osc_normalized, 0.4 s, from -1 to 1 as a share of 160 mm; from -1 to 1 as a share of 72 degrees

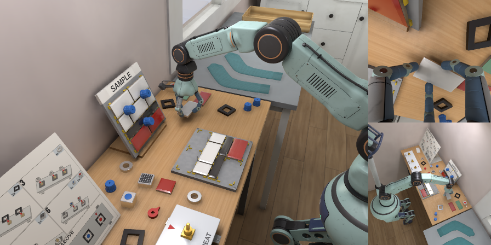R 592 -173 42, 0 0 -100, -9 -100 0, 53, tips 0 -34 142, 31 17 143, -30 16 143. Base. Camera 213 735 732, 31 -73 -61, -92 -39 -1

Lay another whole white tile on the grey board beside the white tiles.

[-0.263, 0.342, 0.100, 0.003, 0.003, 0.024, 0.47, 0.000, 0.000, 0.000, 0.000, 0.000, 0.000, 0.000, 0.000, 0.000, 0.000, 0.000, 0.000]
